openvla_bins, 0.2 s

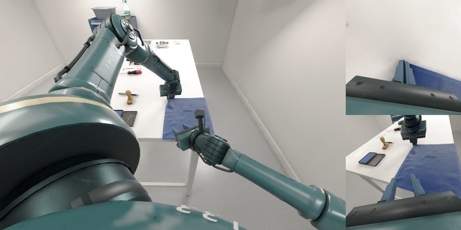R 28 55 555, -40 -17 90, 89 -31 34, 37. L -22 -103 818, -10 29 95, 98 -11 14, 3. Camera 1307, 0 -75 -66

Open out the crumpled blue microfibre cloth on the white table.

160 129 119 110 135 122 96 128 128 128 128 128 128 0
